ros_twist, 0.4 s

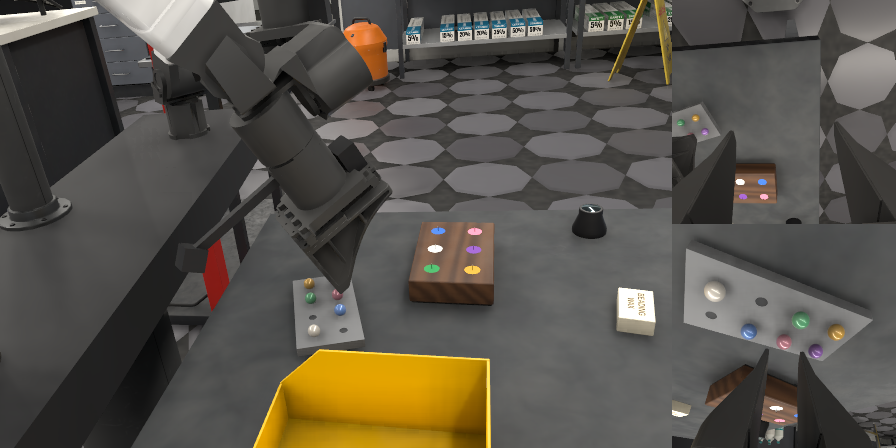R 357 -132 34, 40 23 -89, -51 86 -1, 23. L 269 44 167, 6 -4 -100, 5 100 -3, 75. Camera 452 -651 363, -15 88 -45, 99 11 -10

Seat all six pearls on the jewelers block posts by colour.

right_twist: {linear: {x: 0.002, y: 0.000, z: -0.022}, angular: {x: -0.02, y: 0.02, z: 0.01}}
right_gripper: {position: 0.023}
left_twist: {linear: {x: 0.000, y: 0.000, z: 0.000}, angular: {x: 0.00, y: 0.00, z: 0.00}}
left_gripper: {position: 0.075}
